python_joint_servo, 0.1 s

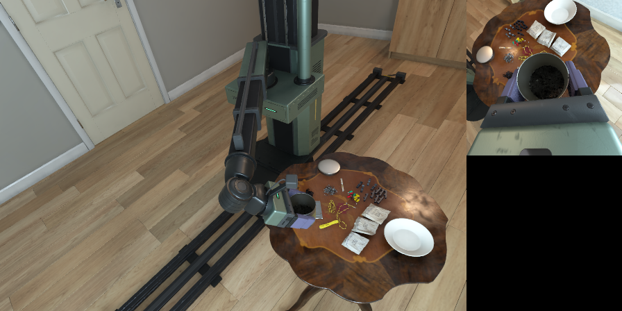R joints -35 169 169 57 -100 84, 537 533 781, -62 57 -53, 68 73 0, 67. Torso joints 408. Base. Camera 903 772 1373, -47 -59 -66, -67 72 -17
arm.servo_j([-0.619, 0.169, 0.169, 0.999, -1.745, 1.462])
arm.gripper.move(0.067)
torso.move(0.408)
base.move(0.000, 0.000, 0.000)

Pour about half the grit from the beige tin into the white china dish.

arm.servo_j([-0.622, 0.169, 0.168, 0.981, -1.741, 1.461])
arm.gripper.move(0.061)
torso.move(0.436)
